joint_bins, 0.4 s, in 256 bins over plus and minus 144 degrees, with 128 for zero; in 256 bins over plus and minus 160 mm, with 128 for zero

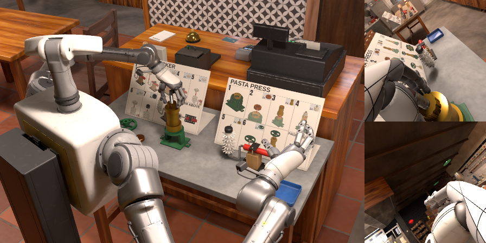R joints -33 53 37 127 -115 1 -108, 452 -435 448, 79 62 2, 55 -71 43, 104, tips 9 -10 133, 25 112 135, 7 113 135, -11 113 131. L joints 65 66 -67 105 101 -51 -26, 637 221 209, -1 2 -100, -31 95 2, 50, tips 13 -18 134, 25 -84 136, 7 -84 135, -11 -44 70. Torso joints 809. Base. Camera -427 -936 1174, 57 59 -56, 69 -72 -6

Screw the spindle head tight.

128 128 128 128 127 128 129 255 128 128 128 128 128 128 128 128 128 128 128 128 120 128 130 139 89 123 185 122 128 128 128 128 128 128 128 128 128 128 129 129 129 128 128 128
